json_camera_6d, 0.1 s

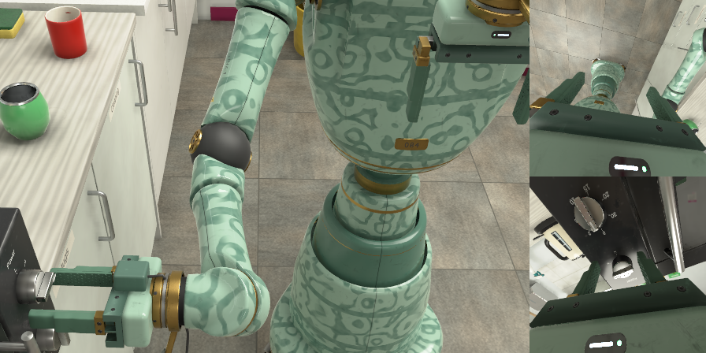R -248 140 709, -100 -4 -3, 1 47 -88, 66. L 225 -74 676, -2 74 68, -100 -2 -1, 110. Camera 722, 2 -74 -67
{"right": {"position": [-0.248, 0.140, 0.709], "rotation": [-0.043, 0.883, 0.468, 0.007, 0.469, -0.883], "gripper": 0.066}, "left": {"position": [0.225, -0.074, 0.676], "rotation": [-0.001, 0.676, -0.737, -1.000, -0.017, -0.014], "gripper": 0.110}}

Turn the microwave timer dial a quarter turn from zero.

{"right": {"position": [-0.246, 0.170, 0.737], "rotation": [-0.042, 0.882, 0.469, 0.007, 0.470, -0.883], "gripper": 0.066}, "left": {"position": [0.225, -0.074, 0.675], "rotation": [-0.001, 0.675, -0.738, -1.000, -0.017, -0.014], "gripper": 0.110}}
